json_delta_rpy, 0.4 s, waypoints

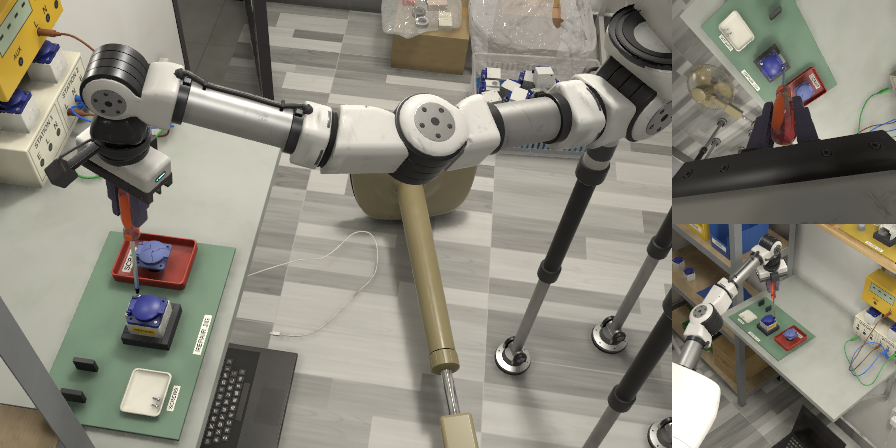R 956 -33 262, 13 -2 -99, 66 -74 10, 22. Base. Camera 883 662 1066, -18 -59 -79, -96 29 0

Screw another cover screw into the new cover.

{"arm": {"position": {"x": 0.9, "y": -0.7, "z": 0.3}, "rotation": {"roll": -5.7, "pitch": 3.9, "yaw": 51.3}, "grip": 0.00}}
